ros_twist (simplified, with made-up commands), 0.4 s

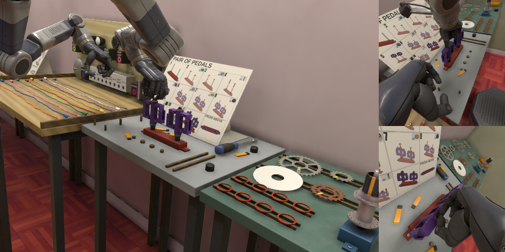R 462 52 133, 0 0 -100, 30 -95 0, 0, tips 17 35 106, 19 55 109, 6 44 65, -10 42 57, -21 41 52. L 368 264 179, -32 -34 -88, -72 69 0, 14, tips 18 -27 106, 17 -67 108, 6 -44 74, -10 -40 66, -21 -39 60. Base. Camera -260 -757 390, 72 63 -30, 68 -73 9

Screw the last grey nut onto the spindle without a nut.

right_twist: {linear: {x: -0.001, y: 0.001, z: 0.002}, angular: {x: 0.00, y: -0.01, z: -1.03}}
right_gripper: {position: 0.000}
right_thumb: {thumb_x: -0.006, thumb_y: -0.034, thumb_z: 0.025}
right_index: {index_x: -0.007, index_y: 0.033, index_z: 0.028}
right_middle: {middle_x: 0.000, middle_y: 0.000, middle_z: 0.000}
right_ring: {ring_x: 0.000, ring_y: 0.000, ring_z: 0.000}
right_little: {little_x: 0.000, little_y: 0.000, little_z: 0.000}
left_twist: {linear: {x: 0.000, y: 0.000, z: 0.000}, angular: {x: 0.00, y: 0.00, z: 0.00}}
left_gripper: {position: 0.014}
left_thumb: {thumb_x: 0.000, thumb_y: 0.000, thumb_z: 0.000}
left_index: {index_x: 0.000, index_y: 0.000, index_z: 0.000}
left_middle: {middle_x: 0.000, middle_y: 0.000, middle_z: 0.000}
left_ring: {ring_x: 0.000, ring_y: 0.000, ring_z: 0.000}
left_little: {little_x: 0.000, little_y: 0.000, little_z: 0.000}
cmd_vel: {linear: {x: 0.000, y: 0.000}, angular: {z: 0.000}}
